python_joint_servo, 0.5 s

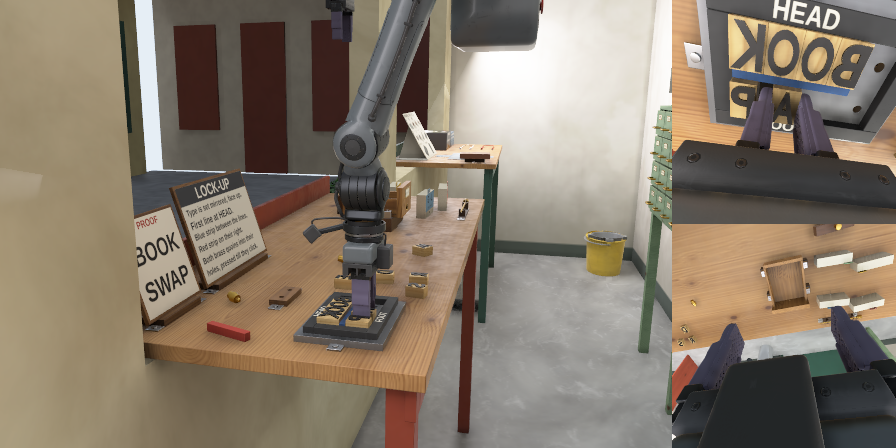R joints -30 139 41 111 -73 38 147, 446 -294 550, 0 0 -100, 0 -100 0, 94. L joints 20 84 -88 95 -23 -10 -86, 169 543 35, 0 0 -100, 0 -100 0, 25. Torso joints 730. Base. Camera -73 1505 395, 28 -94 -21, -96 -29 -1
right.servo_j([-0.520, 2.429, 0.724, 1.933, -1.276, 0.663, 2.559])
right.gripper.move(0.094)
left.servo_j([0.354, 1.471, -1.540, 1.663, -0.393, -0.178, -1.497])
left.gripper.move(0.025)
torso.move(0.730)
base.move(0.000, 0.000, 0.000)

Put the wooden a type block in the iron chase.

right.servo_j([-0.520, 2.429, 0.724, 1.932, -1.277, 0.663, 2.558])
left.servo_j([0.380, 1.534, -1.509, 1.763, -0.453, -0.208, -1.475])
left.gripper.move(0.040)
